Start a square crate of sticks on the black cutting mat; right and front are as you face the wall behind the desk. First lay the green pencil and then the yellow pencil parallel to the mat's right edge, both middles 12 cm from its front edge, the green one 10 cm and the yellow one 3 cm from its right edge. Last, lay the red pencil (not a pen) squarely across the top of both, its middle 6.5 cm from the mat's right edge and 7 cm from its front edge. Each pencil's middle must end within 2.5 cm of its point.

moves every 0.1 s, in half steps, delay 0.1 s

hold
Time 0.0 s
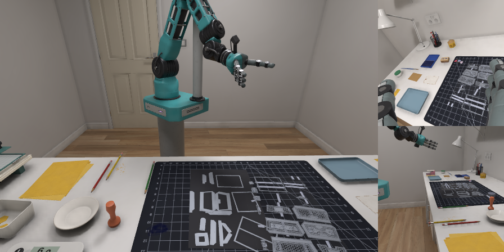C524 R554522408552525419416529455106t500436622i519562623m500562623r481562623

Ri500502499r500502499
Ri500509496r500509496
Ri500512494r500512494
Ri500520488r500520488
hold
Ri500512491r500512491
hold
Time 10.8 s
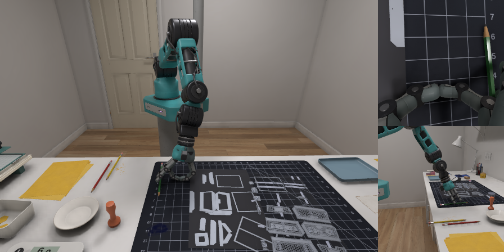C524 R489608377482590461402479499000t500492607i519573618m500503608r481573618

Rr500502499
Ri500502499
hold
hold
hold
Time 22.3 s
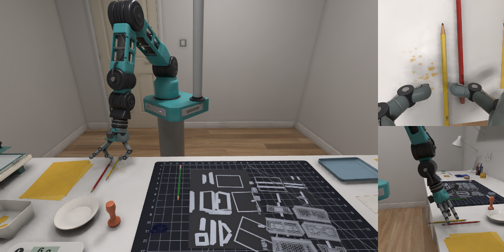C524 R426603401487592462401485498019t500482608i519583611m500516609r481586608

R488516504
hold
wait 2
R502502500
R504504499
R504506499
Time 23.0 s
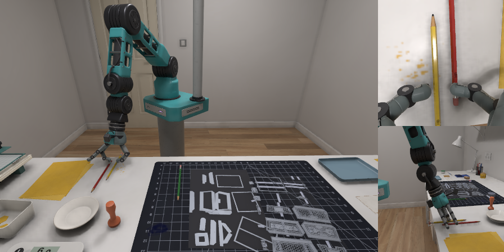C524 R424605401487592462401485498019t500482608i519583611m500516609r481586608

R504504499500502500500
R504506499
R504510499
R502512500
R500512500
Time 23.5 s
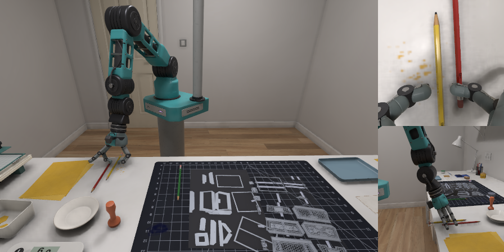C524 R425607401487592462401485499019t500482608i519583611m500516609r481586608

R500512500
R500512500
R500500500
hold
hold
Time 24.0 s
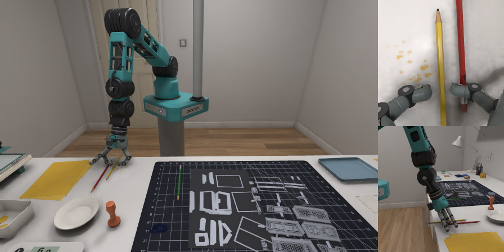C524 R426608401487592462401486499019t500483607i519583611m500516609r481586608

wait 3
Rt500502500m500498500
R500502502t500505500m500495500
hold
Rm500495500
Rt500503501m500495500
Rt500503501m500495500
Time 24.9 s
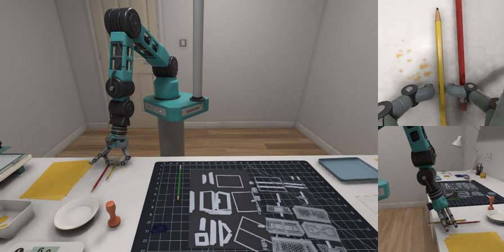C524 R426608401487592462401485499011t500486607i519583611m500512609r481586608

Rt500503500m500495500
Rt500504500m500495500
Rt500504500m500495500
Rt500499500m500499500
Rt500501498i500502498m500495496r500499501
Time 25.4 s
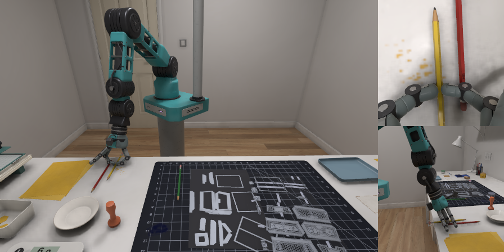C524 R426608401487592462401485499002t500489608i519583611m500507610r481586608

Rt500502498i500499501m500494495r500496504
R500498498i500497502r500494505
R500486498t500504498i500496503m500494496r500494505
R504472497m500494497r500495504
R519462491500500502500i500495503m500495497r500495504
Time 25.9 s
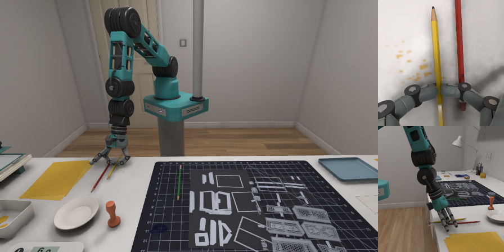C524 R425607401487592462401485499002t500489608i519580614m500506609r481581613

R534460483t500503499i500497502m500496499r500497502
R545466477500500502500m500496498r500500499
R547476475i500499501
R532488483i500499500r500504497
hold
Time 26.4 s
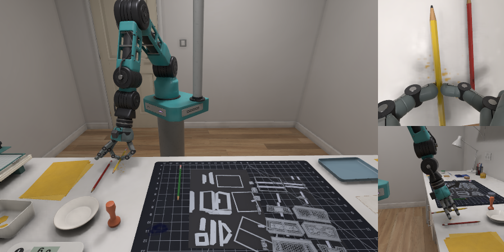C524 R434599396486592463401484499002t500489608i519576616m500506610r481576617

hold
R502500498498500500500
hold
R500500500
hold
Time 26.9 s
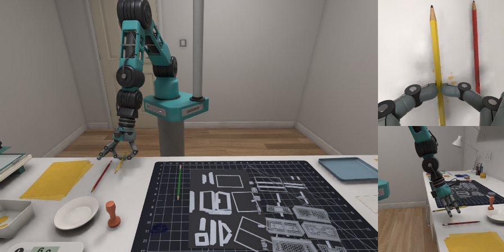C524 R436598395485591462401484499002t500489608i519575616m500506610r481578615

hold
R525498488
R551498474
R573500461500500502500
R584500455501502504500
R594504452501502504500
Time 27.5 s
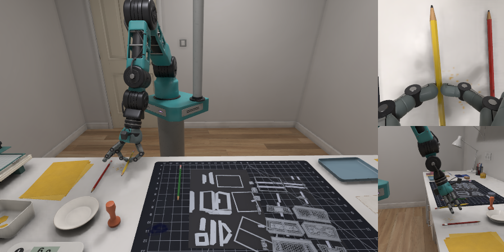C524 R444598391485591462401483499002t500489608i519575616m500506610r481578615

R594508452501502504500
R586518455501502504500
R577526460501502504500
R552534472
R530536483
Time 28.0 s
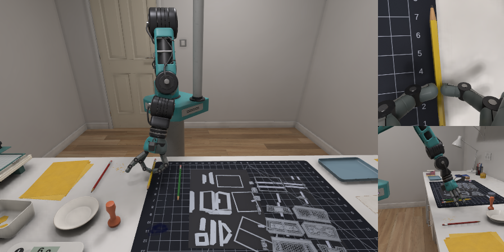C524 R467601379481591463402480501002t500489608i519575616m500506610r481578615

R511530492
R504518497
R500508500
hold
hold
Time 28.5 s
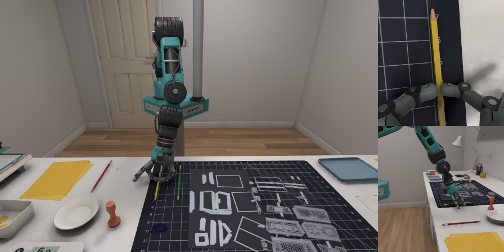C524 R471608376481591463402479501002t500489608i519575616m500506610r481578615

R498500500500502498500t500502498i500501500m500497498
R498500500499502496500t500501500m500499500r500501500
R500500500499500494500t500499500i500499500m500501500
R500500500499500494500i500499500
R500500500501500494500t500498500m500502500
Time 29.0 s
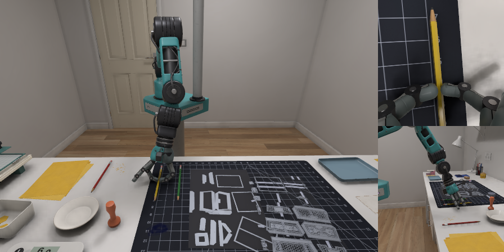C524 R471608376483591463402482502002t500489608i519576616m500506610r481578615

R500500500501500494500t500497500i500504498m500505500r500502498
Rt500494500i500506496m500508500r500505496
Rt500493500i500507495m500509500r500506495
Rt500495499i500507495r500506496
Rt500498500
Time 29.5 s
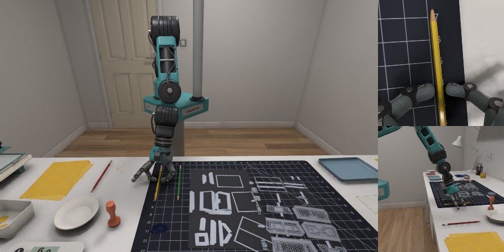C524 R471608376486592463401486502014t500484608i519580613m500513610r481582612

Rt500499500i500504497r500502498
R500498500m500500499
R498486500i500501499r500502498
R492472501r500502498
R470462504t500501500r500502498
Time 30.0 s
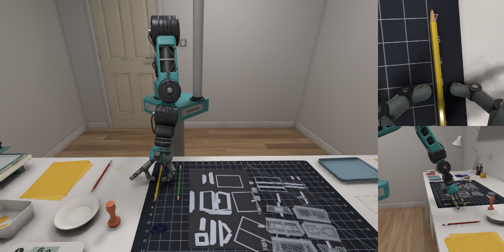C524 R471607376486592463401486502020t500482608i519586609m500516609r481583611

R445458510500498498500r500502498
R419466516501498496500
R402476519r500502498
R392488520502498498500
R390494520502498498500
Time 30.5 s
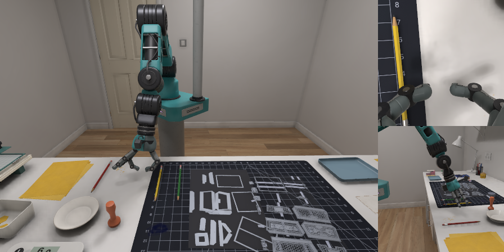C524 R455598379488592464401487501019t500482608i519586609m500516609r481582612

R390504520501500496500r500502498
R394512520r500502498
R404520518500498498500r500502498
R419526516502498498500
R445532510
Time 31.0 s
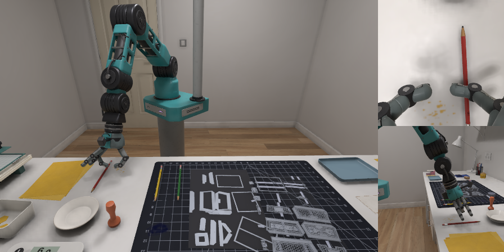C524 R427599385491593464400490499019t500483608i519586609m500516609r481580613

R469532507r500504497
R486520502
hold
Rr500503497
Rr500503497
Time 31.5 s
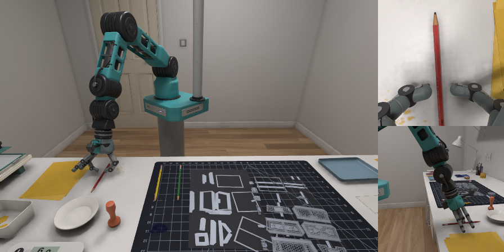C524 R419605386492593465400491499019t500483608i519586609m500516609r481583611

Rr500503497
Rr500502498
R500504500
R500512500
R502516500498498498500r500502498
R502516500r500502498
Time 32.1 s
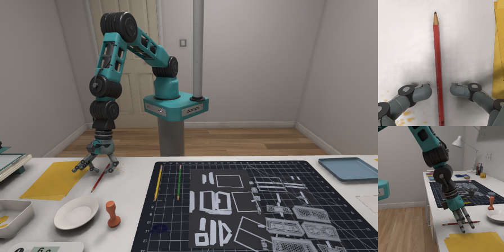C524 R419606386492593465400491499019t500483608i519586609m500516609r481582612

R500514502500500500500r500502498
hold
Rr500504497
Rr500505496
R500502500
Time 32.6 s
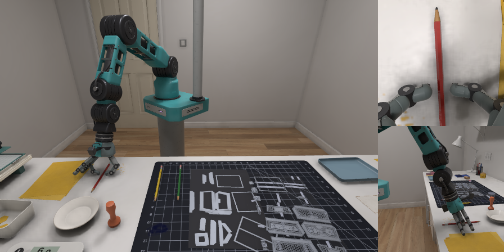C524 R419609386492593464400491499019t500483608i519586609m500516609r481582612

Rt500499500r500505495
Rt500503500m500497500r500502498
R500504500t500505500m500495500
hold
Rm500495500
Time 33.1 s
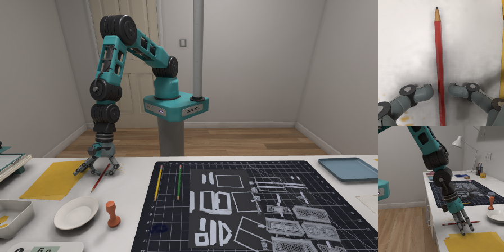C524 R419609386492593464400491499013t500485607i519586609m500513609r481585610

Rt500503501m500495500
Rm500495500
Rt500503501m500495500
Rt500503500m500495500
Rt500503500m500498500
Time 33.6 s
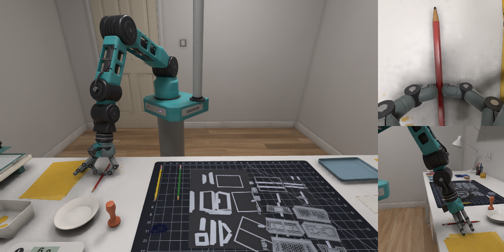C524 R419609386492593464400491499003t500489607i519586609m500507609r481584610

Rt500500499m500498499
Rt500502498i500497503m500495496r500499500
Ri500495504r500497503
Rt500503499i500495504m500494497r500495504
R500494500i500495504r500495504
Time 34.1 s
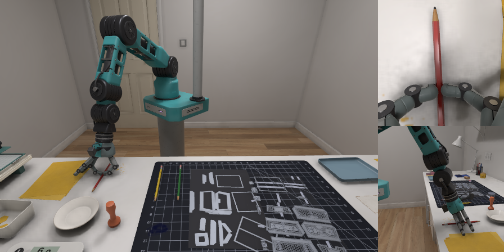C524 R419609386492593464400491499003t500489607i519582612m500506609r481583612

R504478501500498500500i500495504r500495504
R516464502500492500500i500495504r500495504
R537460503498484500500t500502499i500495503m500496498r500498502
R553464502498480500500i500499501m500497498r500500499
R561472503498482502500i500501499
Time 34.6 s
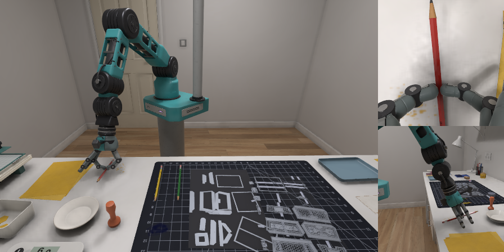C524 R425602387495593463401491491002t500489608i519576617m500506609r481577616

R551482503500486502500i500500499r500503498
R527492502500494500500i500503498r500504497
hold
hold
hold
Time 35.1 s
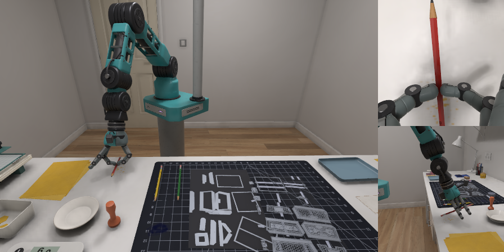C524 R433599387497592462402490484002t500489608i519578615m500506609r481578615

R527498502500494500500
R553496502498488500500
R567496504498478502500
R563496505496470503500
R559496503496466503500
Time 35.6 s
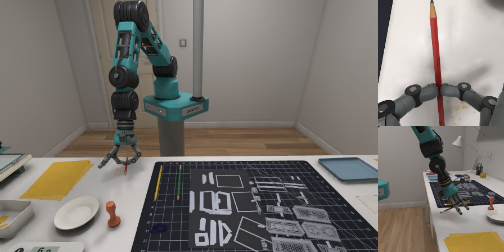C524 R444598388500592461405489472002t500489608i519580614m500506609r481578615

R553498502497466505500
R549498503497464505500
R543498504498464502500
R539500502498464502500
R538502500496464503500
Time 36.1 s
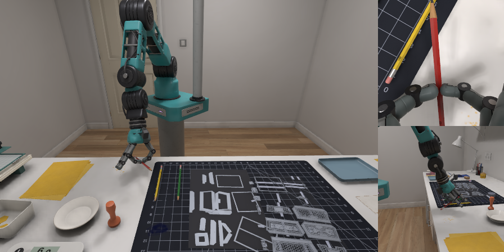C524 R457597389510591460419485444002t500489608i519580614m500506609r481578615

R537502503496464503500
R535500503496464503500
R535500501496464503500
R533502501496464503500
R531504502498464502500
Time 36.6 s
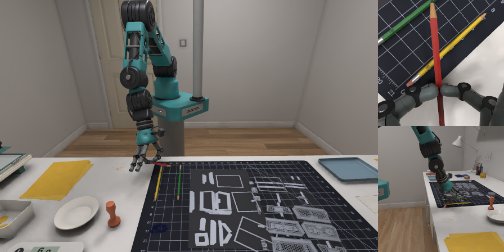C524 R467597389521590462442480421002t500489608i519580614m500506609r481578615

R531504502498464502500
R531506502496464503500
R531506502496464503500
R529508502497466505500
R528510500497466505500
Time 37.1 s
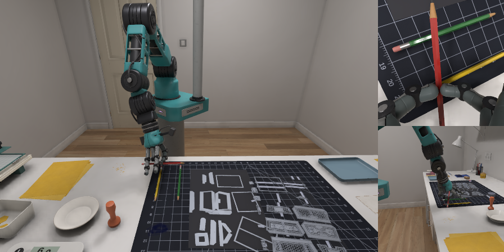C524 R476599390530590469474476406002t500489608i519580614m500506609r481578615

R526514500496466503500
R522516501498470502500
R518522501498478502500
R512524500498484500500
R506522501
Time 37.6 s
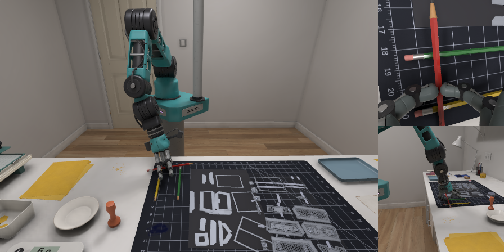C524 R481604390535590475498474403002t500489608i519580614m500506609r481578615

R502514500500496500500
R500508498
hold
R500502500
hold
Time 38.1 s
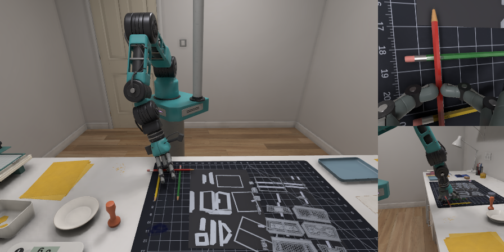C524 R481606389536590476500474403002t500489608i519580614m500506609r481578615

hold
hold
hold
hold
hold
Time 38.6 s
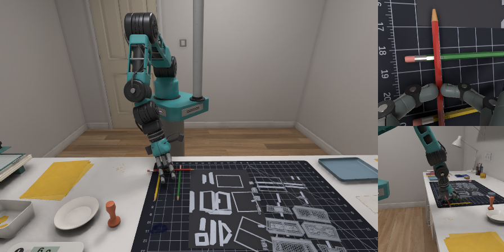C524 R481606390536590476500474403002t500489608i519580614m500506609r481578615

hold
hold
hold
R500500500502500502500t500501499m500498499r500502499
R500500500504500501500t500501500m500499500r500501500
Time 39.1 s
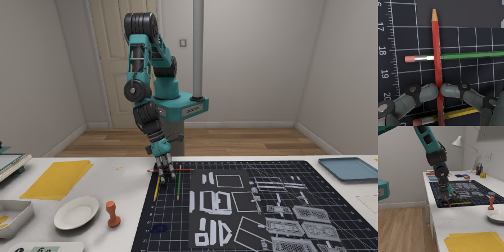C524 R481606390535590476500474403002t500489608i519580614m500506609r481578615

R500500500506500499500t500499500m500501500
R500500500506502499500
R500500500506502501500t500498500m500502500
R500500500506500501500t500498500m500503500
Rt500495500i500503498m500507500r500505496
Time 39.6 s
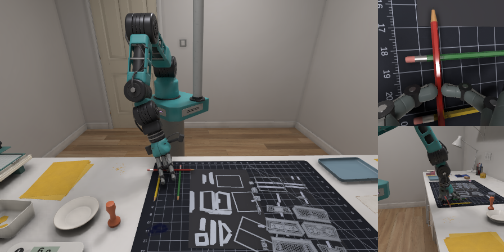C524 R481606390535592480499479402004t500488608i519580614m500507609r481577616

R500500498t500493500i500504496m500509500r500507494
Rt500495500i500504496
Ri500504496r500506495
hold
R500496500r500505496
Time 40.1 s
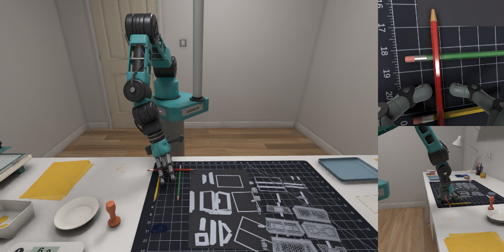C524 R481606390535592481499480402018t500483607i519584610m500516609r481581613

R500486500t500497500i500502499m500503500r500506495
R500472500t500493501m500507500r500503497
R500452502t500490501m500510500r500502498
R499434506t500488501m500512500r500501499
R498418514t500487503m500512503r500503497
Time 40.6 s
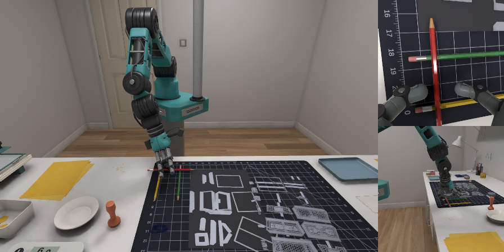C524 R481598390535592481499480402032t500476608i519587608m500523609r481584611

R499410520t500488506m500512507
R500414526
R500426526
R499444520
R500462516
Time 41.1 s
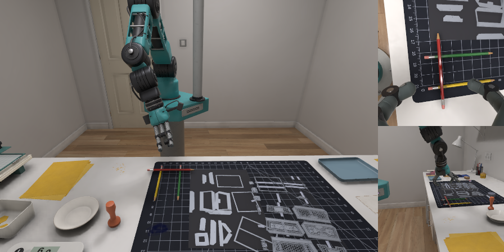C524 R481577396535592481499480402059t500463614i519587608m500537616r481584610

R501480510
hold
Rt500499500
hold
hold
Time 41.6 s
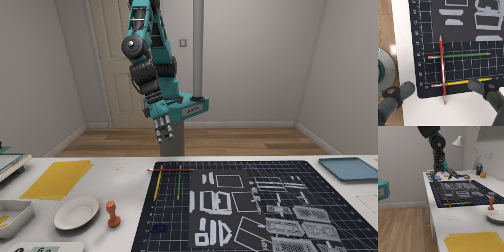C524 R481573397535592481499480402060t500462615i519587608m500537616r481584610

hold
hold
hold
hold
hold
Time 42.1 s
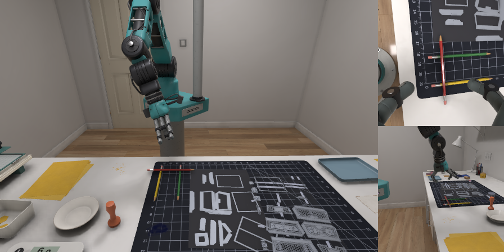C524 R481573397535592481499480402060t500462615i519587608m500537616r481584610

done
